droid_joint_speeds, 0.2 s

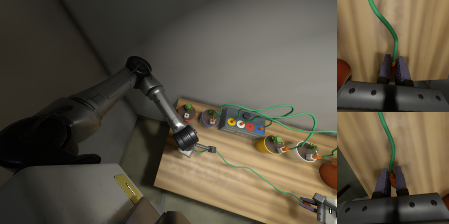R joints 31 53 -28 72 73 -93 72, 496 -497 80, -9 25 -96, 94 33 0, 13. L joints 63 26 -102 125 48 -73 -149, 315 9 91, 8 -25 -96, -96 -30 0, 13. Torso joints 387. Head 45 69. Camera 200 40 730, 26 26 -93, 71 -71 0

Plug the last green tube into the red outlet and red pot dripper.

[0.06, 0.03, 0.24, -0.09, 0.74, -0.28, 0.41, 1.00, -0.15, 0.36, 0.31, 0.51, -0.62, 0.19, 0.65, 1.00, -0.003, 0.00, 0.00]
